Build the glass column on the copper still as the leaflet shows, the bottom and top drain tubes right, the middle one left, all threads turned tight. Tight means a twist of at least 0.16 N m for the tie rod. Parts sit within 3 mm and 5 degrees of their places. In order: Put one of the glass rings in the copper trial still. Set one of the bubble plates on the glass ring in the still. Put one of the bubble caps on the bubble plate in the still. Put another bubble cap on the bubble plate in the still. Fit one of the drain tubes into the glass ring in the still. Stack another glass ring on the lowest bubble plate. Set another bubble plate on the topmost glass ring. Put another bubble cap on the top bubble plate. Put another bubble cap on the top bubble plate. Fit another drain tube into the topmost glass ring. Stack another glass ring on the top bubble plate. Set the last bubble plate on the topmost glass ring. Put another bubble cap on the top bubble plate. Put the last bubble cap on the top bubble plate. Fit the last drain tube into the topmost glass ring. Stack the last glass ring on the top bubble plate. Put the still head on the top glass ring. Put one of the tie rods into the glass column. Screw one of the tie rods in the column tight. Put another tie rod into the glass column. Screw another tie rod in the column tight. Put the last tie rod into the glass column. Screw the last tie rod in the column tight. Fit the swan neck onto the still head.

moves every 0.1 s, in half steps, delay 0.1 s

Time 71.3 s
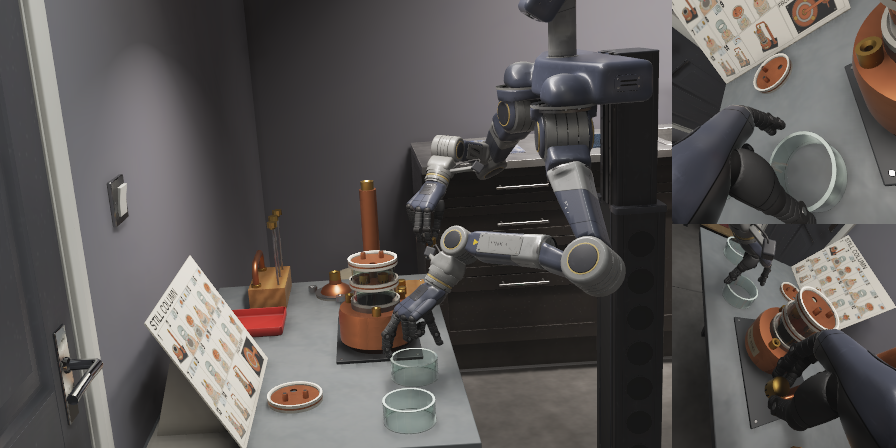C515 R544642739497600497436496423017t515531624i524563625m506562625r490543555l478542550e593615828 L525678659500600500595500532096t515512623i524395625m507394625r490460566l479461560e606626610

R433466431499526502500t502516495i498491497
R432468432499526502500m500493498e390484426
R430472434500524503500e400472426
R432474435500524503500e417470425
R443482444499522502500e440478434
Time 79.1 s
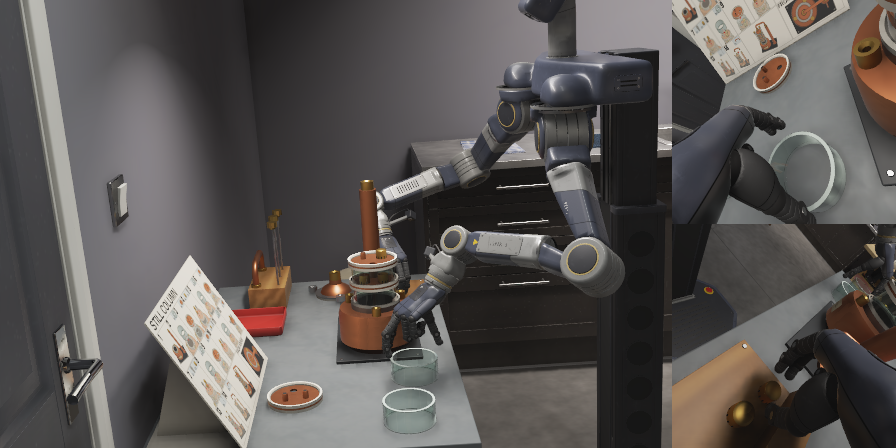C515 R525686777501600495531494405036t514521625i524572626m506572625r490540566l479539559e584617823 L525678659500600500595500532096t515512623i524395625m507394625r490460566l479461560e606626610

R502516501
hold
hold
Rt501505500i500495500m500496500
Rt501512500i500488500m500488500
Rt501506499i500497499m500498499
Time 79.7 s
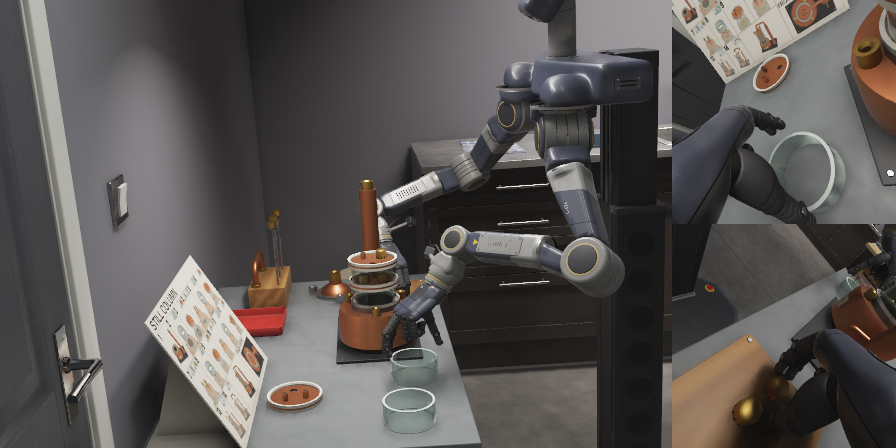C515 R525690777501600495531495405036t514521625i524572626m506572625r490540566l479539559e583619822 L525678659500600500595500532096t515512623i524395625m507394625r490460566l479461560e606626610

Rt500502500i500497500m500498500
Rt500501500i500497500m500499500
Rt500508498i499493499m500494499r500500499l500500499
Rt501514496i499491497m500491497r500500497l500500497
Rt502517495i499491497m499492497l501500497
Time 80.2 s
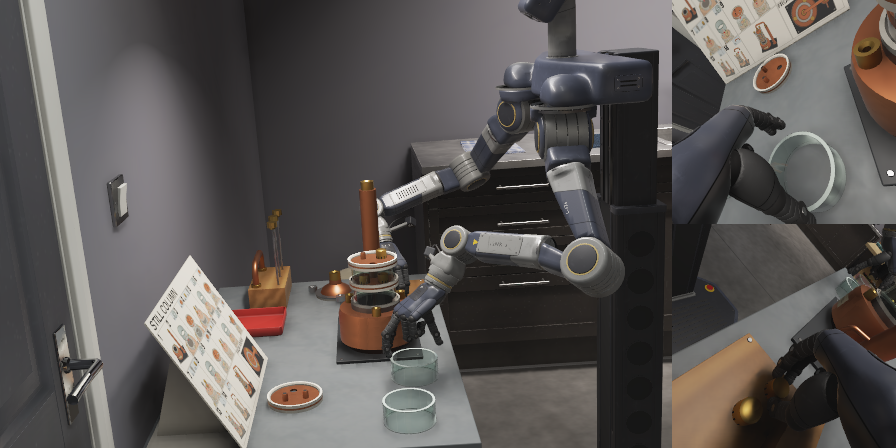C515 R525690777501600495531495405021t515529625i524564626m506565625r490540566l479539559e583619822 L525678659500600500595500532096t515512623i524395625m507394625r490460566l479461560e606626610

R501496498r500500497
R501486498t501510497i499493498m500497499r500500497l501501498
R503472500l501500498e498486512
R504450498r500500497l500500498e503478518
R504426495500502500500l500500498e506476521
